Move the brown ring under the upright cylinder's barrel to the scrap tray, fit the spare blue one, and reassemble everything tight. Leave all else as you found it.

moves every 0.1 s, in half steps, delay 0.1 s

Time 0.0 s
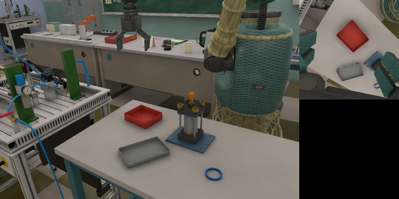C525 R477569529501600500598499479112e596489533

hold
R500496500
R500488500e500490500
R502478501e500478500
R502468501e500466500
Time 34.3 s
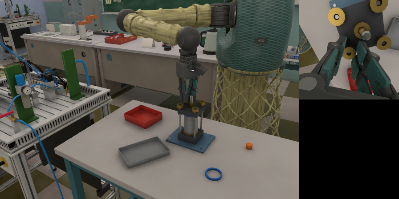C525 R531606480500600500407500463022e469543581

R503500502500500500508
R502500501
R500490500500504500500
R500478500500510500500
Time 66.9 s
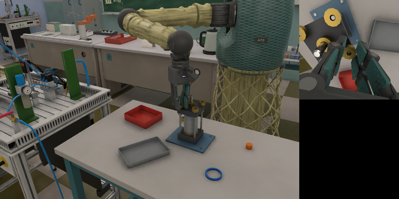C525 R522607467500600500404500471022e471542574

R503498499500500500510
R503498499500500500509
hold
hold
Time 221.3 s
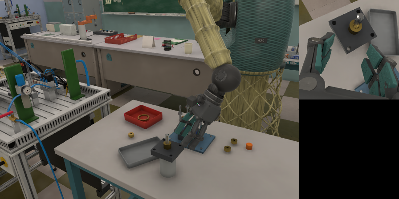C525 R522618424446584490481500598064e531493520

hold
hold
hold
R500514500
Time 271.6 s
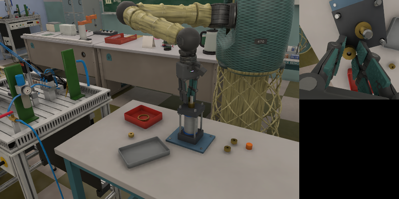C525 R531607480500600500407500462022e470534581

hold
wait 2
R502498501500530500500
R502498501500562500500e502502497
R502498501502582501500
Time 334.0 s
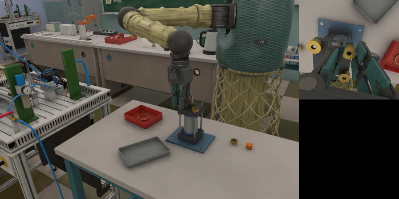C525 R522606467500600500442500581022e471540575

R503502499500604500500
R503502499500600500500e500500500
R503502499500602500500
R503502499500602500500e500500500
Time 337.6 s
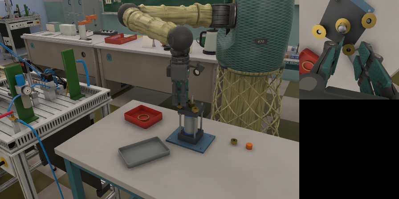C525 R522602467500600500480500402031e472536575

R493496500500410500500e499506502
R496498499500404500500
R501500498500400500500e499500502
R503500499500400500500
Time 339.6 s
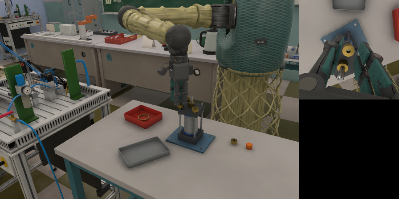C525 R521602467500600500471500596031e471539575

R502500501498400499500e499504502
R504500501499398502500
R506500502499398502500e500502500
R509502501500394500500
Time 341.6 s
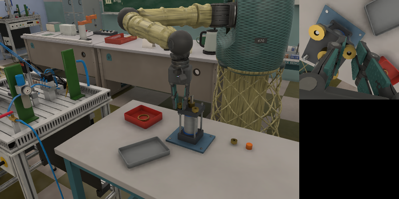C525 R522607467500600500412500547022e471540574

R503500499500604500500
R503500499500612500500e500500500
R503500499500608500500
R503500499500602500500e500502500
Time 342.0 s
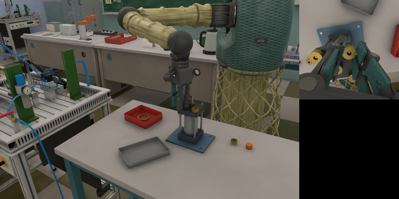C525 R522607467500600500461500592022e471540575

R503500499500602500500
R503500499500602500500e499504502
R503500499500602500500
R503500499500602500500
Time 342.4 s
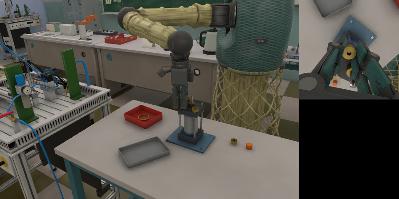C525 R522607467500600500536500593022e471540575

R503500499500604500500e500500500
R503500499500612500500
R503500499500608500500e500498500
R503500499500604500500
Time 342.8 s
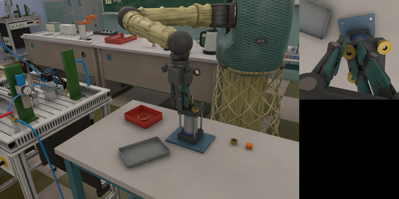C525 R522607467500600500595500532022e471540575

R503500499500602500500e500500500
R503500499500602500500
R503500499500602500500e500500500
R503500499500604500500e500502500
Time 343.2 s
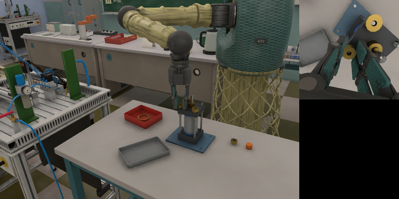C525 R522607467500600500591500457022e471539575

R503500499500602500500
R503500499503610499500e500498500
R503500499501612498500e501506496
R503500499501606498500
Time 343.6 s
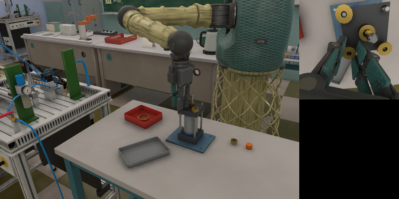C525 R522607467500600500545500411022e471539575

R503500499501604498500
R503500499501592498500e501504498
R503500499501580498500
R503500499501552498500
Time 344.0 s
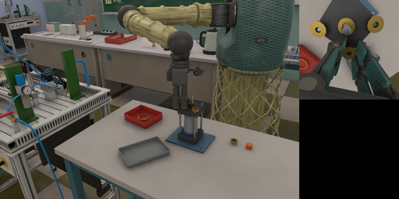C525 R522607467500600500473500404022e471538574

hold
hold
R503500499501500498510
R503500499501500498509
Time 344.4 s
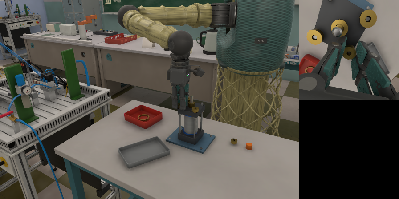C525 R522607467500600500458500409023e472538574

hold
hold
hold
R503488502500494500500
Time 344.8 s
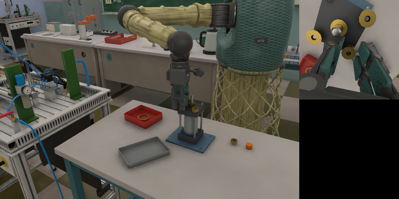C525 R522607467500600500458500409031e472538574

R503476502500488500500
R502472501500472500500
R496478499500450500500e499502502
R492488497500426500500e499506502
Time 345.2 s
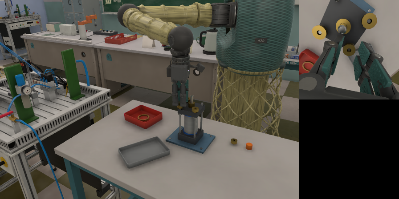C525 R522602467500600500479500402031e471537575

R492498497500410500500e499506502
R496500499500402500500e500504500
R500498500500400500500
R502498501500400500500
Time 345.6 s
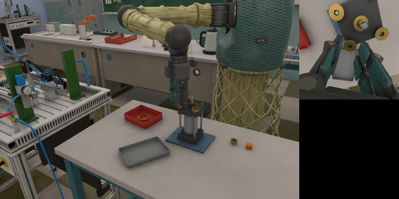C525 R521602467500600500548500412031e471538575

R502498501500400500500e500502500
R503498499500400500500
R503500499500400500500e499504502
R503500499500400500500
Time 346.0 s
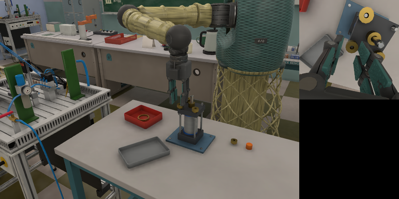C525 R521602467500600500592500460031e471538575

R502500501500400500500e499506502
R500498500500400500500
R500500500500402500500e499506502
R503498499500400500500
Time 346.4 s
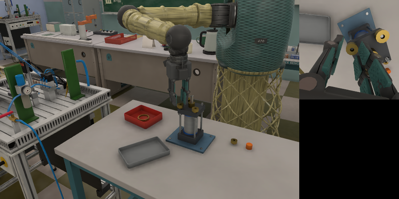C525 R521602467500600500591500542031e471539575

R502500501500400500500e499504502
R502498501500400500500
R502500501500400500500e499504502
R503498499500402500500
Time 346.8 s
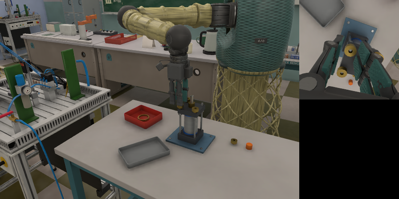C525 R521602467500600500546500589031e471539575

R502500501500400500500e499506502
R500498500500400500500
R500500500500400500500
R503498499500402500500e499504502
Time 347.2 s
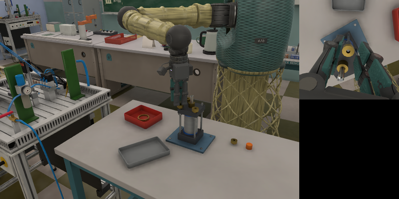C525 R521602467500600500473500596031e471540575

R503498499500400500500
R502500501500400500500e499506502
R506498502500398500500
R508502503500396500500e499506502
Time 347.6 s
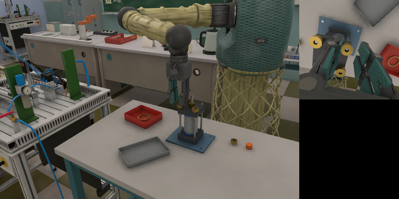C525 R521602467500600500414500551031e471540575

R509504501500394500500e500504500
R509514501501410498500e500504500
R504522501501436498500e501510496
R503522499500462500500
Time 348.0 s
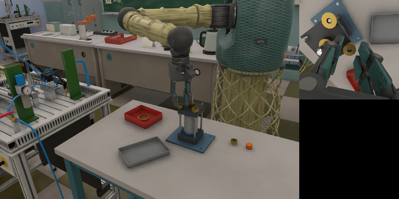C525 R522605467500600501402500479031e471542574

R502516501
R502508501500498500479
hold
hold
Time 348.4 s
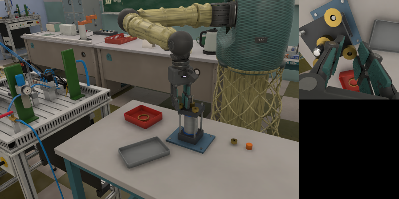C525 R522607467500600500404500472023e471542574

hold
hold
hold
R503498499500528500500
R503498499500560500500
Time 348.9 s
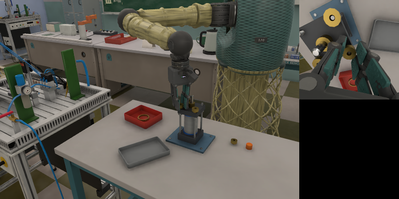C525 R522607467500600500404500473022e471542574

R504498501500584500500e500500500
R504498501500596500500
R504498501500600500500e500502500
R504498501500602500500
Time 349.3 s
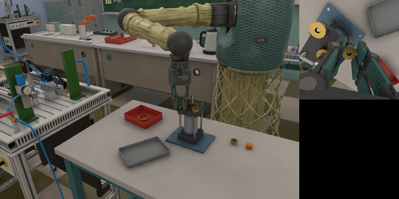C525 R522607467500600500404500530022e471541575

R504498501500604500500e500502500
R504498501502612501500
R504498501502608501500e500500500
R504498501502604501500
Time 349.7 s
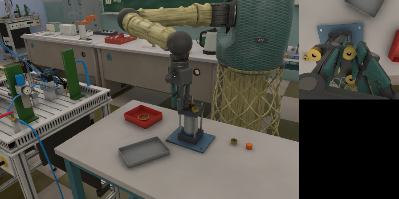C525 R522607467500600500460501592022e471541575

R504498501502602501500e500500500
R504498501502602501500
R504498501502602501500e502504494
R503498499503602499500
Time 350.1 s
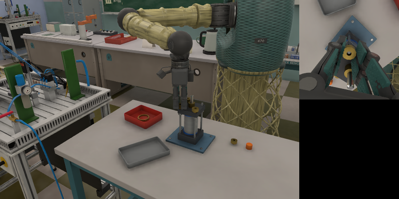C525 R522607467500600499536501593022e471542575

R503498499503604499500
R506498499502612501500e501498498
R506498499503608499500
R504498498501602498500e501500498
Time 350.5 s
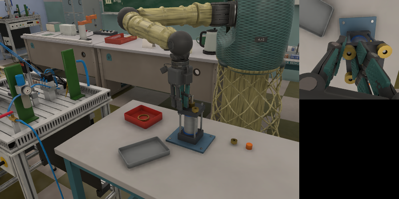C525 R522607467500600499586500550022e471541575

R504498498501602498500e499502497
R503498499503604499500
R503498499501604498500e501496498
R504498498501602498500
